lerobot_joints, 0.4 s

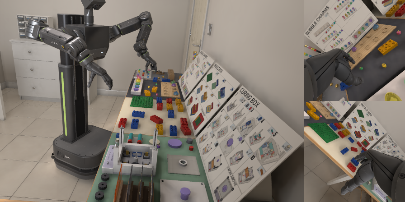R joints -35 108 24 80 131 -51 -43, 519 -484 167, 0 0 -100, 87 49 0, 81, tips 13 -10 103, 18 89 104, 3 90 105, -11 90 102, -24 88 86. L joints 126 35 -139 128 58 -65 120, 471 170 96, -1 0 -100, -94 -35 1, 30, tips 13 -10 105, 13 -68 105, 5 -37 62, -8 -33 56, -18 -33 50. Torso joints 635. Base. Camera 1171 -1316 515, -39 85 -36, 90 44 8
{"right_j1.pos": -35.0, "right_j2.pos": 107.6, "right_j3.pos": 24.0, "right_j4.pos": 79.5, "right_j5.pos": 131.3, "right_j6.pos": -51.0, "right_j7.pos": -43.3, "right_grip.pos": 100, "right_thumb_x.pos": 12.6, "right_thumb_y.pos": -10.4, "right_thumb_z.pos": 103.3, "right_index_x.pos": 17.7, "right_index_y.pos": 89.0, "right_index_z.pos": 104.3, "right_middle_x.pos": 3.3, "right_middle_y.pos": 89.6, "right_middle_z.pos": 105.3, "right_ring_x.pos": -10.5, "right_ring_y.pos": 89.9, "right_ring_z.pos": 102.2, "right_little_x.pos": -23.7, "right_little_y.pos": 87.9, "right_little_z.pos": 85.7, "left_j1.pos": 125.6, "left_j2.pos": 35.3, "left_j3.pos": -139.4, "left_j4.pos": 128.4, "left_j5.pos": 58.2, "left_j6.pos": -65.0, "left_j7.pos": 119.9, "left_grip.pos": 37, "left_thumb_x.pos": 12.7, "left_thumb_y.pos": -9.8, "left_thumb_z.pos": 104.6, "left_index_x.pos": 12.5, "left_index_y.pos": -68.4, "left_index_z.pos": 105.2, "left_middle_x.pos": 5.3, "left_middle_y.pos": -36.7, "left_middle_z.pos": 62.3, "left_ring_x.pos": -8.3, "left_ring_y.pos": -33.4, "left_ring_z.pos": 55.6, "left_little_x.pos": -18.0, "left_little_y.pos": -32.5, "left_little_z.pos": 50.3, "t1.pos": 634.8, "forward.pos": 0.0, "left.pos": 0.0, "turn_left.pos": 0.0}

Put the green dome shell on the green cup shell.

{"right_j1.pos": -35.0, "right_j2.pos": 107.6, "right_j3.pos": 24.0, "right_j4.pos": 79.5, "right_j5.pos": 131.3, "right_j6.pos": -51.1, "right_j7.pos": -43.4, "right_grip.pos": 100, "right_thumb_x.pos": 12.5, "right_thumb_y.pos": -10.3, "right_thumb_z.pos": 103.3, "right_index_x.pos": 17.8, "right_index_y.pos": 89.0, "right_index_z.pos": 104.3, "right_middle_x.pos": 3.3, "right_middle_y.pos": 89.6, "right_middle_z.pos": 105.3, "right_ring_x.pos": -10.6, "right_ring_y.pos": 89.9, "right_ring_z.pos": 102.2, "right_little_x.pos": -23.7, "right_little_y.pos": 87.8, "right_little_z.pos": 85.8, "left_j1.pos": 115.5, "left_j2.pos": 50.7, "left_j3.pos": -130.2, "left_j4.pos": 108.8, "left_j5.pos": 58.9, "left_j6.pos": -52.4, "left_j7.pos": 79.9, "left_grip.pos": 37, "left_thumb_x.pos": 13.0, "left_thumb_y.pos": -10.6, "left_thumb_z.pos": 104.5, "left_index_x.pos": 12.6, "left_index_y.pos": -68.2, "left_index_z.pos": 105.2, "left_middle_x.pos": 5.3, "left_middle_y.pos": -36.8, "left_middle_z.pos": 62.4, "left_ring_x.pos": -8.3, "left_ring_y.pos": -33.9, "left_ring_z.pos": 55.1, "left_little_x.pos": -17.9, "left_little_y.pos": -32.9, "left_little_z.pos": 50.1, "t1.pos": 634.4, "forward.pos": -0.1, "left.pos": 0.0, "turn_left.pos": 0.0}
